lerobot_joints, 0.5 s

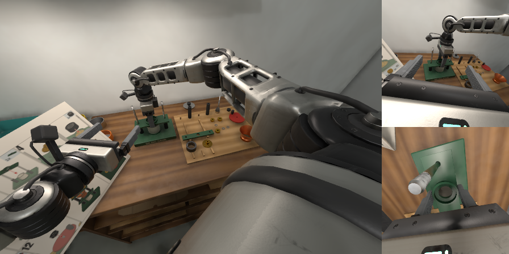R joints 89 33 -105 62 -83 75 -34, 568 -250 91, 1 1 -100, 88 -47 0, 58. L joints 84 29 -106 124 -13 -47 -81, 431 -88 241, 63 -76 -17, -77 -64 0, 106. Torso joints 404. Base. Head -44 44. Camera 99 -57 501, 52 -50 -69, -70 -72 0
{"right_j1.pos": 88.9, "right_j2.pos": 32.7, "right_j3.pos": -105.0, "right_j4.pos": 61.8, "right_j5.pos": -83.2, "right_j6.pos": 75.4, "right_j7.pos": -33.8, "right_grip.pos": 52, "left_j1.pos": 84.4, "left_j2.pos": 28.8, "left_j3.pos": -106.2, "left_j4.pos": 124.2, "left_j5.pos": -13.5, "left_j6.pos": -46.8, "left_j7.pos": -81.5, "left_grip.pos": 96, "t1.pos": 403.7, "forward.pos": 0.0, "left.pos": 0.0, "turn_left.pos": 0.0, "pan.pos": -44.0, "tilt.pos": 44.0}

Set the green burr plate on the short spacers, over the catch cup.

{"right_j1.pos": 88.8, "right_j2.pos": 32.3, "right_j3.pos": -105.2, "right_j4.pos": 61.5, "right_j5.pos": -83.2, "right_j6.pos": 75.7, "right_j7.pos": -33.7, "right_grip.pos": 61, "left_j1.pos": 84.4, "left_j2.pos": 28.8, "left_j3.pos": -106.2, "left_j4.pos": 124.2, "left_j5.pos": -13.5, "left_j6.pos": -46.8, "left_j7.pos": -81.5, "left_grip.pos": 96, "t1.pos": 403.5, "forward.pos": 0.0, "left.pos": 0.0, "turn_left.pos": 0.0, "pan.pos": -44.0, "tilt.pos": 44.0}
